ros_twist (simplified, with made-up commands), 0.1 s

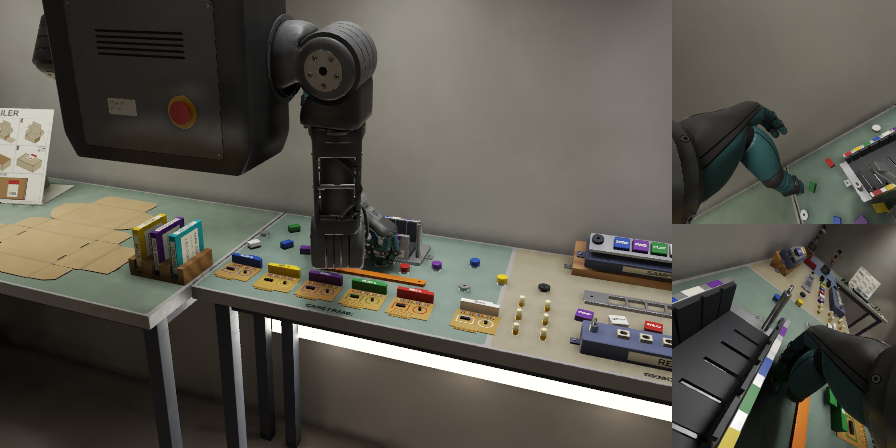R 450 -208 23, 1 0 -100, -2 -100 0, 17, tips 15 31 124, 24 62 125, 7 62 125, -10 41 58. L 562 5 323, 0 0 -100, -100 -1 0, 78, tips 15 0 124, 23 -90 125, 6 -94 125, -10 -41 66. Base. Camera -816 -567 650, 87 32 -38, 35 -94 0

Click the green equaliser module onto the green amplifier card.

right_twist: {linear: {x: -0.059, y: -0.018, z: 0.047}, angular: {x: 0.00, y: 0.00, z: 0.70}}
right_gripper: {position: 0.002}
right_thumb: {thumb_x: 0.000, thumb_y: 0.000, thumb_z: 0.000}
right_index: {index_x: 0.000, index_y: 0.000, index_z: 0.000}
right_middle: {middle_x: 0.000, middle_y: 0.000, middle_z: 0.000}
right_ring: {ring_x: 0.000, ring_y: 0.000, ring_z: 0.000}
left_twist: {linear: {x: 0.008, y: 0.039, z: -0.116}, angular: {x: 0.09, y: -0.01, z: 0.35}}
left_gripper: {position: 0.055}
left_thumb: {thumb_x: -0.001, thumb_y: -0.029, thumb_z: 0.001}
left_index: {index_x: -0.007, index_y: 0.033, index_z: -0.002}
left_middle: {middle_x: 0.000, middle_y: 0.027, middle_z: 0.000}
left_ring: {ring_x: 0.000, ring_y: 0.000, ring_z: 0.000}
cmd_vel: {linear: {x: 0.000, y: 0.000}, angular: {z: 0.00}}
